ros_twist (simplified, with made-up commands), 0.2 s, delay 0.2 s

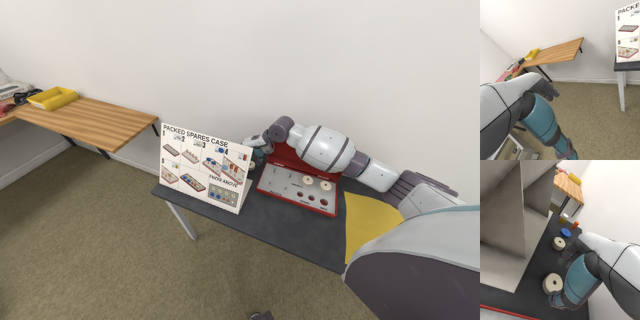R 666 -290 864, 0 0 -100, 79 61 0, 62, tips 21 16 153, 30 99 154, 5 99 154. L 421 550 1114, 0 0 -100, -100 0 0, 119, tips 21 13 152, 30 -130 154, 6 -130 154. Base. Head -22 48. Camera 164 -30 1485, 62 -25 -74, -38 -93 0

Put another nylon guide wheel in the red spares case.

right_twist: {linear: {x: -0.004, y: -0.001, z: -0.067}, angular: {x: 0.00, y: 0.00, z: 0.00}}
right_gripper: {position: 0.063}
right_thumb: {thumb_x: 0.000, thumb_y: 0.000, thumb_z: 0.000}
right_index: {index_x: 0.000, index_y: 0.000, index_z: 0.000}
right_middle: {middle_x: 0.000, middle_y: 0.000, middle_z: 0.000}
left_twist: {linear: {x: 0.000, y: 0.000, z: 0.000}, angular: {x: 0.00, y: 0.00, z: 0.00}}
left_gripper: {position: 0.119}
left_thumb: {thumb_x: 0.000, thumb_y: 0.000, thumb_z: 0.000}
left_index: {index_x: 0.000, index_y: 0.000, index_z: 0.000}
left_middle: {middle_x: 0.000, middle_y: 0.000, middle_z: 0.000}
cmd_vel: {linear: {x: 0.000, y: 0.000}, angular: {z: 0.00}}
head: {pan: 0.00, tilt: 0.00}
